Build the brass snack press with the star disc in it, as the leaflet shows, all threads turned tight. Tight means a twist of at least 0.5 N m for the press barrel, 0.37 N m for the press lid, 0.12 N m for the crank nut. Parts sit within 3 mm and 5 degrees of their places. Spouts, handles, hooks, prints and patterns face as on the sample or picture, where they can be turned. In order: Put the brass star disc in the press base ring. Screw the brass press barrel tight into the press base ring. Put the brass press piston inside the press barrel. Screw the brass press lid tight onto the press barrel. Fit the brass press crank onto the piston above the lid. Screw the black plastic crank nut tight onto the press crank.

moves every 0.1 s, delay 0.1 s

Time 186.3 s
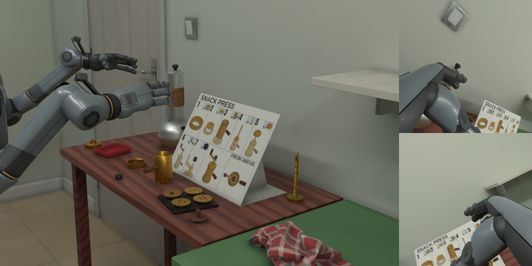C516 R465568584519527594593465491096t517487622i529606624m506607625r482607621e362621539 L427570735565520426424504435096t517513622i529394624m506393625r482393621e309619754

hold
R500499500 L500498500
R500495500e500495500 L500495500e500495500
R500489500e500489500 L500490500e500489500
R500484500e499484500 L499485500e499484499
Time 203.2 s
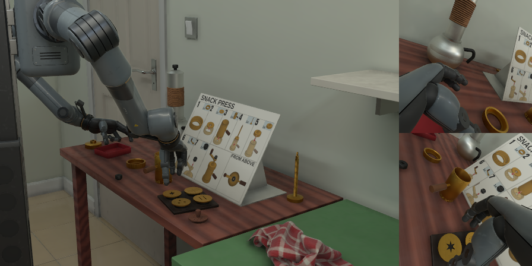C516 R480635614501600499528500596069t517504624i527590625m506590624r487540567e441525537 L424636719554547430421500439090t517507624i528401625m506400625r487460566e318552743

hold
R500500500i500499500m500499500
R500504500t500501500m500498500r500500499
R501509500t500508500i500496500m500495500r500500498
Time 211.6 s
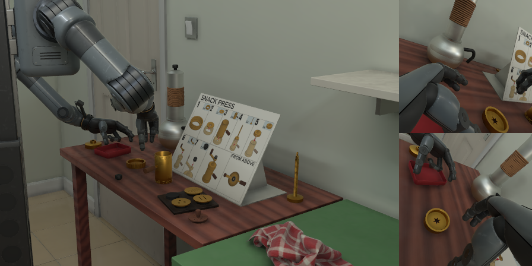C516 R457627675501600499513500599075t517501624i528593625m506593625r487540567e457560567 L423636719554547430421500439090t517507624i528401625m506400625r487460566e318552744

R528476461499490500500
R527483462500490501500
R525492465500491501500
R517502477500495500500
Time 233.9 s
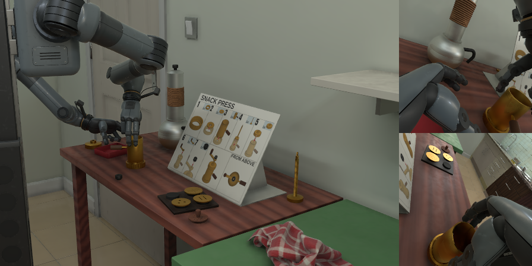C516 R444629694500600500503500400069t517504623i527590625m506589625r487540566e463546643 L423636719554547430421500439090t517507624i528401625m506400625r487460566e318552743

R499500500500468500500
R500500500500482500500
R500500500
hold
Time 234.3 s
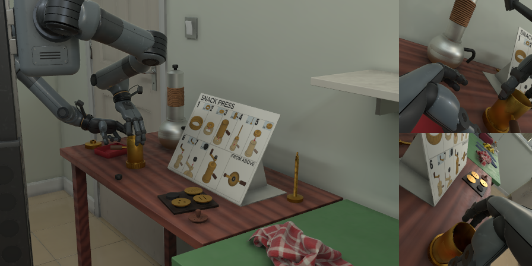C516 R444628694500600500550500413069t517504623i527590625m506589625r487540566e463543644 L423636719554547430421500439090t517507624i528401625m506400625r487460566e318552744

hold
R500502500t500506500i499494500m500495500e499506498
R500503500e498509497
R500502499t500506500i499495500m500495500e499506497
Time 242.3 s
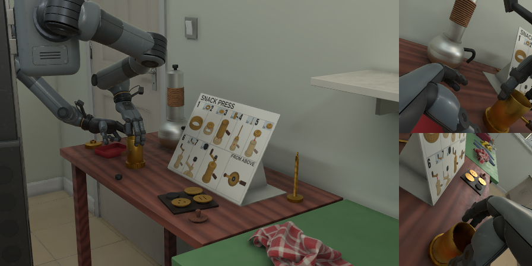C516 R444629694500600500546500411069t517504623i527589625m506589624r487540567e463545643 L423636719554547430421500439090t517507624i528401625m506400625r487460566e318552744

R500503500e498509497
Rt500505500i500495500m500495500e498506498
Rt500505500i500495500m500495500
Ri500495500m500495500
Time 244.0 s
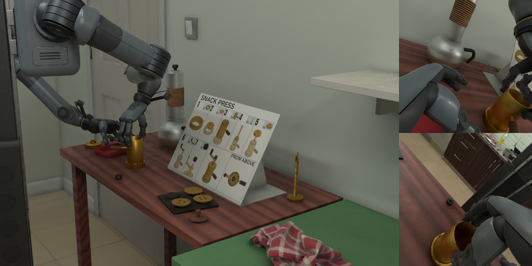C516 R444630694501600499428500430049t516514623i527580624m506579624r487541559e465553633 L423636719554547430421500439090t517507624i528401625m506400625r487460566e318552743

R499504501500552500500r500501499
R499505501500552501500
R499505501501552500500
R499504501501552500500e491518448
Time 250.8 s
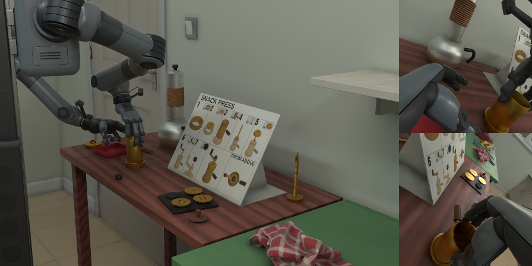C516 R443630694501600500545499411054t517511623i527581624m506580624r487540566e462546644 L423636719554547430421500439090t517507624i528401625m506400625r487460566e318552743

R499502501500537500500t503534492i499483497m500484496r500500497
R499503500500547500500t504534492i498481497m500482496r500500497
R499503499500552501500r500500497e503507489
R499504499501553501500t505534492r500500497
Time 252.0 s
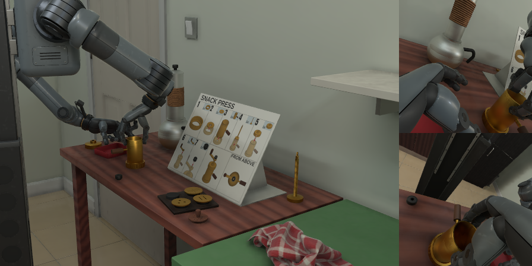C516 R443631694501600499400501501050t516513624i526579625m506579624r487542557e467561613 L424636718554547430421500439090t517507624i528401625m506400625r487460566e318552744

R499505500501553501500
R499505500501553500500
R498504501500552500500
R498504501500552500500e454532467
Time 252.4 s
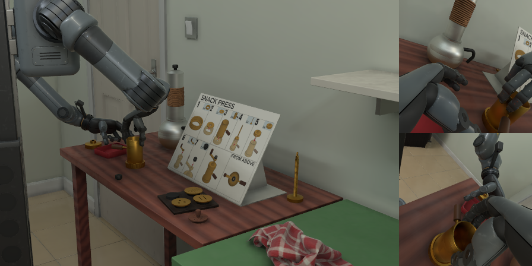C516 R444631694501600499430501571050t516512623i526579625m506578624r487542556e461568592 L423636718554547430421500439090t517507624i528401625m506400625r487460566e318552744

R498504501501553500500e439539474
R499504500501553500500e429539485
R500504500500553500500e423534498
R501504499499552499500e423527509
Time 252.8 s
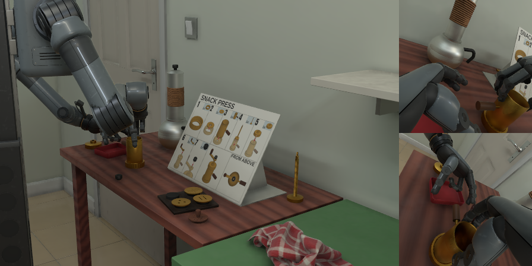C516 R443632694500600499498501600049t514513623i526579625m506579624r487542556e439582582 L423636719554547430421500439090t517507624i528401625m506400625r487460566e318552743

R501504499499544499500e437518514
R501504499500533499500t507536492r500501500
R501504499500519499500
hold
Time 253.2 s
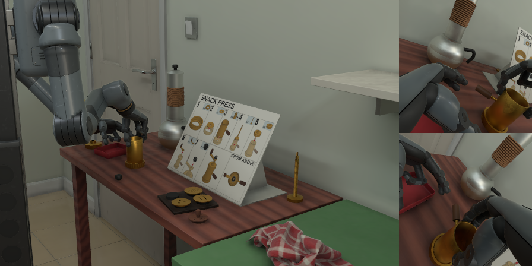C516 R442632694500600499560501580049t514513623i526579625m506579625r486543556e411591587 L423636719554547430421500439090t517507624i528401625m506400625r487460566e318552743

hold
hold
R500501499t505528495i499487498m500488497
R500500499t502510499i500496499m500496499
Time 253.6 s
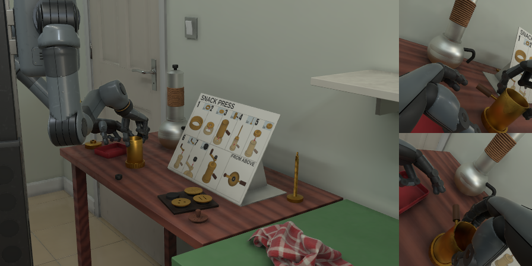C516 R442632694500600499562500579050t515513623i526579625m506579625r486543556e411591587 L423636719554547430421500439090t517507624i528401625m506400625r487460566e318552743

R500500499t500499500i500501500m500501500
R500499500i500501500m500501500
R500498500t500498500i500501500m500501500
R500497500500498500500t500498500i500501500m500502500
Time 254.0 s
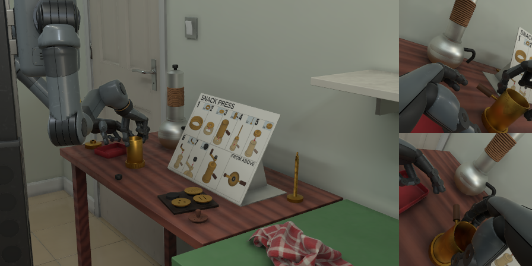C516 R442632694500600499562501579054t515511623i527581625m506581625r486543556e410591587 L423636719554547430421500439090t517507624i528401625m506400625r487460566e318552743

R500497500500488500500t500494500i500505500m500505500r500499502
R500498500500476500500t501492500i501509500m500509500r500499505
R500500500500463500500t501495500i501507500m500506500r500499505
R500500500500454501500i500503500r500499505
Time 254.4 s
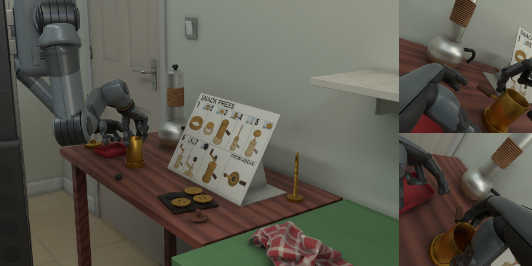C516 R442631694501600498547501588065t515505624i527586625m506587625r487542559e416590585 L423636719554547430421500439090t517507624i528401625m506400625r487460566e318552743

R501500500500449501500t501500500r500499505
R501499500500450500500r500499504
R500499500500458500500t501501500r500499503
R500499500500468501500t500501500
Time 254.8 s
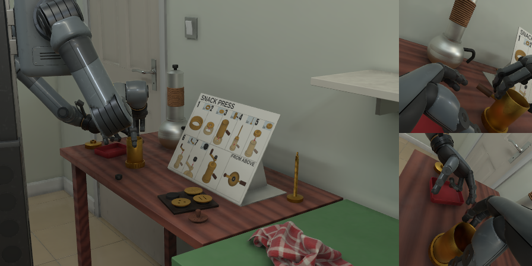C516 R443631694501600499479502598070t517503623i527589625m506589625r487541565e445579583 L424636719554547430421500439090t517507624i528401625m506400625r487460566e318552743

R499499500500482501500
hold
R499500499500499501500
hold
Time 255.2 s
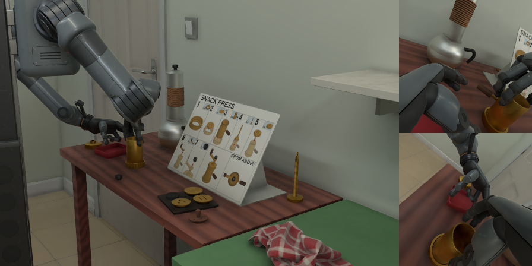C516 R443631694501600499451501587069t517504623i527589625m506589625r487540566e455572587 L423636719554547430421500439090t517507624i528401625m506400625r487460566e318552743

hold
R501502501t500503500i500497500m500497500 Lt500503499i500497500m500497500
R500504501t500505500i500495500m500495500
R500503501t500505500i500495500m500495500
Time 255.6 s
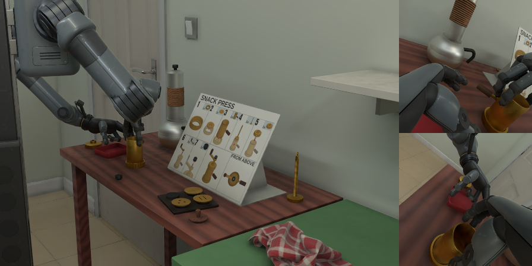C516 R443631694500600499451501587068t517505623i527589625m506589625r487540566e455572587 L423636719554547430421500439091t517507624i529399625m506399625r487460566e318552743

Rt500505500i500495500m500495500
Rt500505500i500495500m500495500
Rt500499500i500495500m500495500
Rt500499500i500495500m500495500
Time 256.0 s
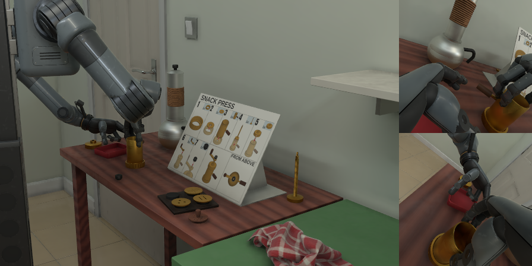C516 R443632694500600499451501587056t517510623i527582625m506582625r487540566e455573587 L423636719554547430421500439096t517510623i529398625m506397625r487460566e318552743

Ri500495500m500495500
Rt500509500i500497500m500497499
Rt501526497i499490499m500490497r500500498
Rt503541491i499483497m500483495r500500497
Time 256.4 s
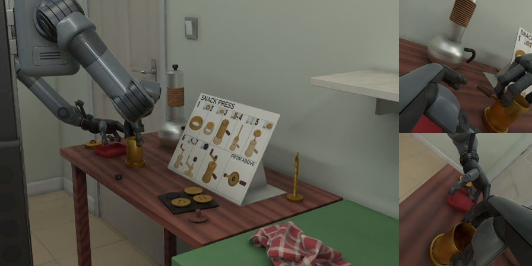C516 R443632694500600499451501587052t517510624i526578625m506578625r487540566e455573587 L423636719554547430421500439096t517510623i529398625m506397625r487460566e318552743

R500499500t504543488i498480496m500480494r500500497 L500500499
R499495500t504544487i498477495m500478493r500500497 L502500497499500499500
R499488500m500477493r500500497 L504500493496500497500
R500478501r500500497 L509500487493500495500
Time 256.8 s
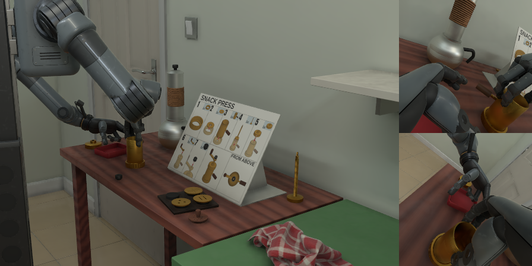C516 R443631694500600499451501587049t516513624i526578625m506578625r487540563e455572587 L424636718554546430421500439096t517510623i529398625m506397625r487460566e318552743

R500470500r500500497 L513500480490500492500
R500465500 L517500473488500490500
R500466500t506543486r500501498 L520500469487500490500
R500474500 L521500469488500492500
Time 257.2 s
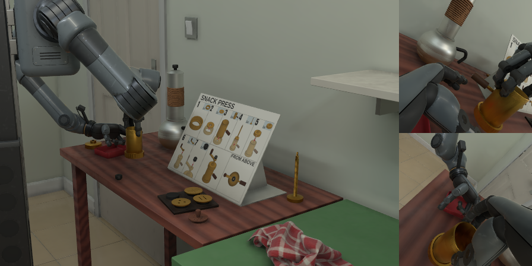C516 R443620694500600499451501587049t515513624i526578625m506578625r487540559e458570586 L429636710558530424421500439096t517510623i529398625m506397625r487460566e324559744

R500483500 L520500471491500494500
R500491500t506543487m500477492r500501499 L519500474
L517499477499500499500
L513499481
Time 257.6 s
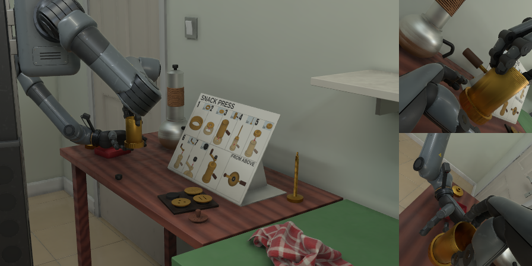C516 R443613695500600499451501587049t516513623i526578625m506578625r487541558e460568586 L438635697560514422421500439096t517510623i529398625m506397625r487460566e331569740

Rr500501499 L509500487
L505500494
hold
hold
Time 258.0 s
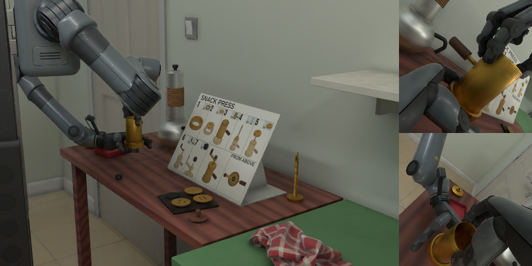C516 R443613694500600499451501587049t516513624i526578625m506578625r486543557e460568586 L443635692560514422421500439096t517510623i529398625m506397625r487460566e332573736

hold
L500499498t500494501i500502500m500503500
L500498497t500492501i500504500m500505500
L500499497i500504500m500505500
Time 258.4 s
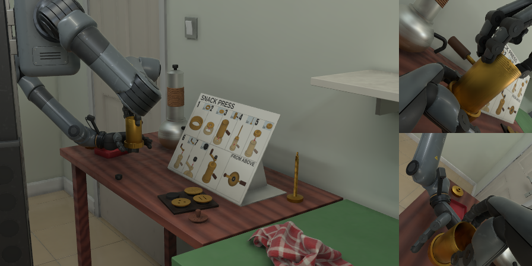C516 R443613695500600499451501587049t516513624i526578625m506578625r486543556e460568586 L443635691560514422421500439090t517506623i528400625m506399625r487460566e332573736

L500500499t500495500i500504500m500505500
Lt500496500i500504500m500505500
Lt500496500i500504500m500505500
Lt500496500i500503500m500505500
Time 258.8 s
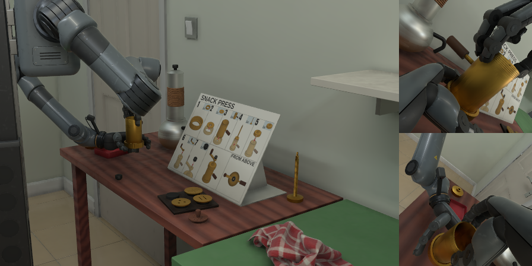C516 R443613695500600499451501587049t516513624i526578625m506578625r486543556e460568586 L443635691560514422421500439077t517499624i528406625m506406624r487460566e332573735

Lt500496500i500503500m500505500
Lt500496500i500504500m500505500
Lt500496500m500505500
Lt500496500i500504500m500505500
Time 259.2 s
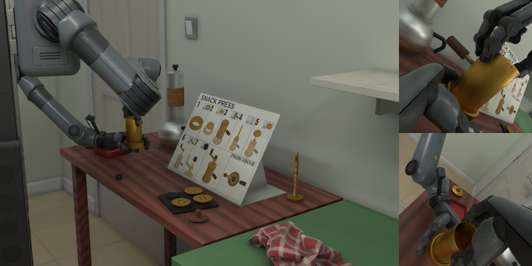C516 R443613695500600499451501587049t516513624i526578625m506578625r486543556e460568586 L443635691560514422421500439067t517495624i528410625m506412624r487460566e332573735

Lt500496500i500503500m500505500
Lt500496500i500504500m500505500
Lt500496500i500504500m500505500
Lt500496500i500504500m500505500
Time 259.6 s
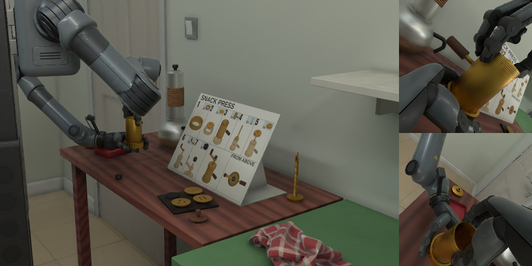C516 R443613695500600499451501587049t516513624i526578625m506578625r486543556e460568586 L443635691560514422421500439056t517489624i527415625m506419625r487460566e332573735

Lt500501500i500499500m500505500
Lm500505500
Lm500505500
Lm500505500
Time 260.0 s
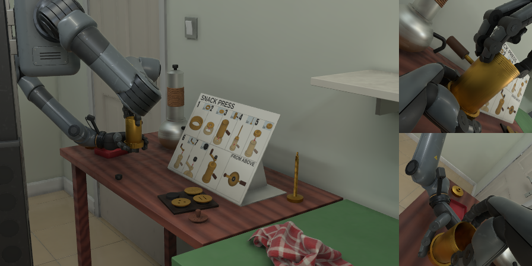C516 R443613695500600499451501587049t516513624i526578625m506578625r486543556e460568586 L443635691560514422421500439054t517490624i527414625m506424625r487460566e332573735

Li500499500m500505500
Lm500505500
Lm500506500
Lt500499500m500501500
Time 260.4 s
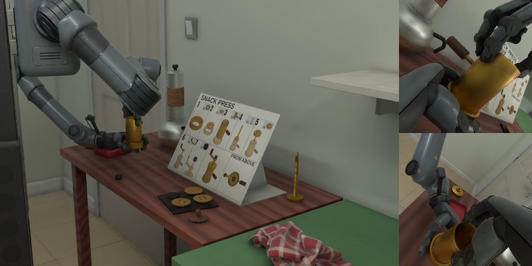C516 R443613695500600499451501587049t517513624i526578625m506578625r486543556e460568586 L443635691560514422421500439053t517491624i527413625m506429625r487460566e332573735

Lt500483498i499507500m500507497r500500499
R500499500500501500500 Lt502466494i499516499m500514494r500500497
R500499500500508500500 Lt503458488i498521497m500520491
R500499500500516500500t506543486 Lm500517493r500500497
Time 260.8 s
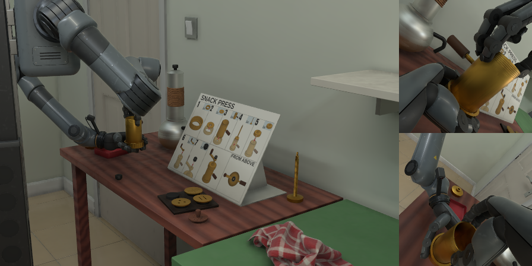C516 R443613695500600499453501588049t516513624i526578625m506578625r486543556e460568586 L443635691560514422421500439042t517484623i527417625m506434623r487460564e332573735

R500499499500520499500 Lt504459487i498522497m500516495r500500497
R501499499500520499500 Li498523497m500512497r500500497
R501499499500517500500 Lt505461487m500509498r500500497
R501499500500513500500t510543487
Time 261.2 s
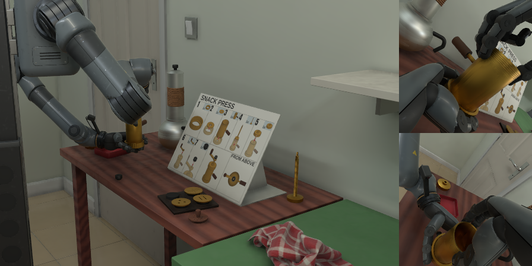C516 R443613694500600499478501597049t514513623i526578625m506578625r486543556e454573583 L443635691560514421420499440036t516482623i527417624m506441621r487460561e332573736

R501499500499508499500 Lt506461487i498524497m500508498r500499497
R501499500499504499500
hold
Lr500499499
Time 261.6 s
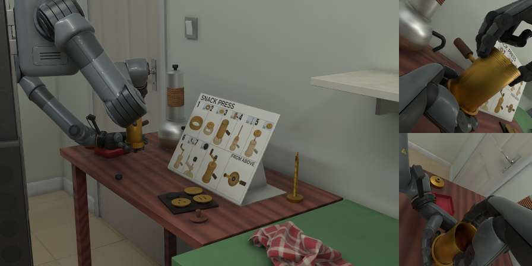C516 R443613694500600499486501599049t513513623i526577625m506578625r486543556e451575583 L443635691559514420420499441037t516482623i527417624m506441622r487459557e333573737

Rt512544486
R501499499499505500500
R501499499499508500500
R500499500500510499500
R500499500500510499500t513544486i498477494
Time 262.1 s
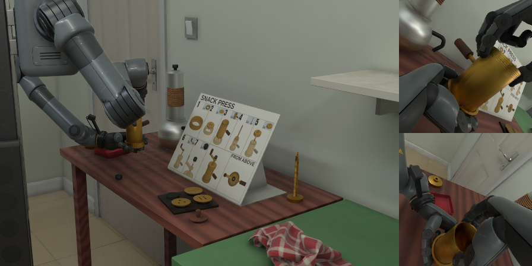C516 R443613694500600499490501600049t513513623i526577625m506578625r486543556e450576582 L443635691559514420419499441036t516482623i527417624m506441622r487458557e333573737

R500499499499508500500
R501499499499507500500
Lt507461487m500507498r500499499
Rt515544486 L499500501500497499500
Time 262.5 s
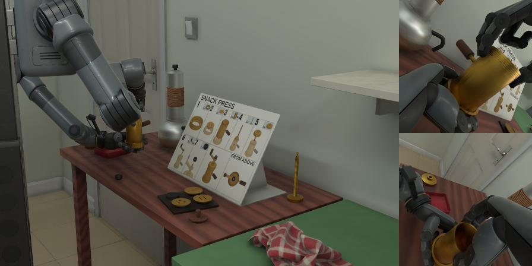C516 R443613694500600500499500600049t513513623i526577625m506578625r486543556e447578582 L443635690558514420419499441036t516482623i527417624m506441621r487458557e333573737

hold
hold
Lt505470492i498518499m500505499
Rt516545486 Lt501489499i499506500m500502500
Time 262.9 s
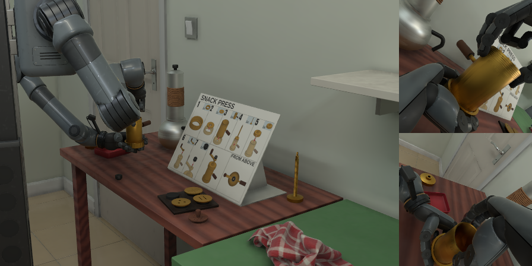C516 R443613694500600500499500600049t513512623i526577625m506578625r486543556e447578582 L443635690558514420419499441037t517482623i527417624m506441622r486457556e333573737

Lt500501500i500499500m500499500
Li500499500
Rt508545486m499479494 L499499501t500501500i500498500m500498500
Lt500501500i500498500m500497500
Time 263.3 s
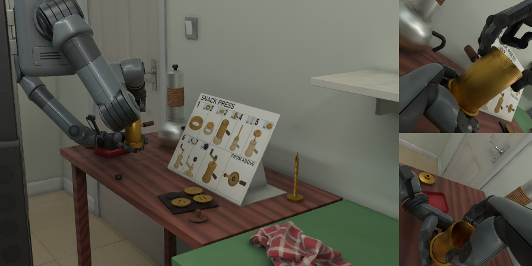C516 R443613694500600499501501600048t526512624i526578625m506575624r486543556e446578582 L443635691559514421420499440042t516486623i527415624m506440622r486457556e333573737

Rt499545486m500482494 Lt501503500i500495500m500491500r500501502
Lt501509500i501489500m500477501r500501505
R499499500 Lt501516500i501486500m500470501r500501505
Rt499545486 Lt500517501i501486500m500463499r500501505
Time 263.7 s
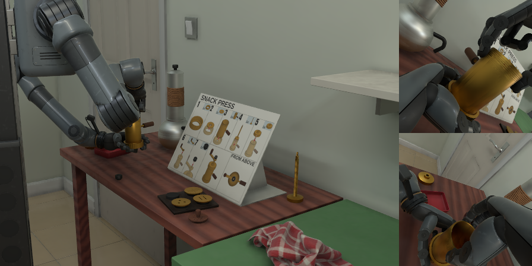C516 R443613694500600499502501600048t525512624i526578625m506575624r486543556e446578582 L443635691560513421421500439061t517492623i528406624m506423623r487458559e332573736

Lt500515499m500477500r500501505
Rt499545486 Lt500508499i500496499m500490501r500501505
hold
Li500499500m500501501
